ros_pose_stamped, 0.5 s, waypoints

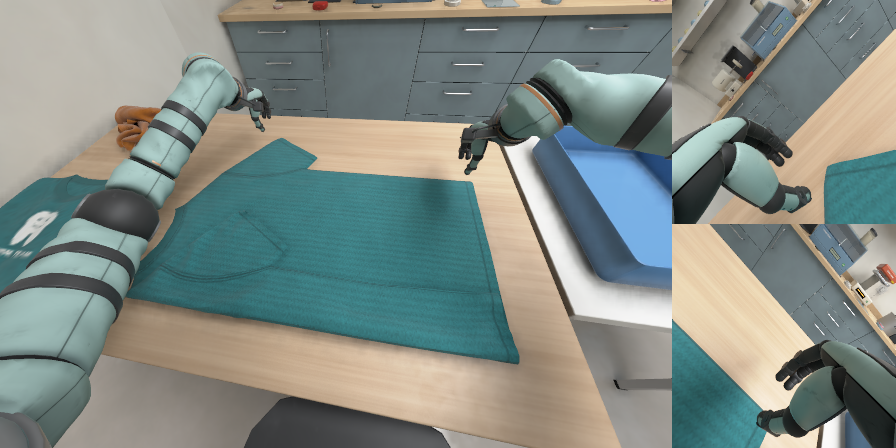R 671 -187 72, 0 0 -100, 100 1 0, 36, tips 13 15 105, 18 63 105, 3 64 105. L 790 318 77, 20 0 -98, -98 0 -20, 35, tips 13 -15 104, 18 -63 105, 3 -63 105. Base. Head 9 36. Camera 239 14 405, 57 13 -81, 16 -99 -5
right_pose: {position: {x: 0.6713, y: -0.1871, z: 0.0720}, orientation: {x: 0.704, y: 0.710, z: 0.002, w: 0.001}}
right_gripper: {position: 0.0357}
right_thumb: {thumb_x: 0.0127, thumb_y: 0.0152, thumb_z: 0.1046}
right_index: {index_x: 0.0181, index_y: 0.0635, index_z: 0.1049}
right_middle: {middle_x: 0.0031, middle_y: 0.0635, middle_z: 0.1052}
left_pose: {position: {x: 0.7896, y: 0.3177, z: 0.0771}, orientation: {x: -0.703, y: 0.704, z: -0.073, w: 0.072}}
left_gripper: {position: 0.0355}
left_thumb: {thumb_x: 0.0128, thumb_y: -0.0153, thumb_z: 0.1044}
left_index: {index_x: 0.0176, index_y: -0.0633, index_z: 0.1055}
left_middle: {middle_x: 0.0031, middle_y: -0.0635, middle_z: 0.1055}
base: {forward: 0.0000, left: 0.0000, turn_left: 0.000}
head: {pan: 0.165, tilt: 0.636}

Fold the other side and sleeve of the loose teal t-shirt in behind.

right_pose: {position: {x: 0.6561, y: -0.2075, z: 0.0228}, orientation: {x: 0.708, y: 0.706, z: -0.001, w: -0.001}}
right_gripper: {position: 0.0366}
right_thumb: {thumb_x: 0.0127, thumb_y: 0.0147, thumb_z: 0.1046}
right_index: {index_x: 0.0180, index_y: 0.0633, index_z: 0.1047}
right_middle: {middle_x: 0.0029, middle_y: 0.0643, middle_z: 0.1050}
left_pose: {position: {x: 0.7793, y: 0.2953, z: 0.0248}, orientation: {x: -0.706, y: 0.708, z: -0.006, w: 0.003}}
left_gripper: {position: 0.0354}
left_thumb: {thumb_x: 0.0128, thumb_y: -0.0147, thumb_z: 0.1047}
left_index: {index_x: 0.0177, index_y: -0.0636, index_z: 0.1056}
left_middle: {middle_x: 0.0030, middle_y: -0.0639, middle_z: 0.1054}
base: {forward: -0.0001, left: 0.0000, turn_left: 0.000}
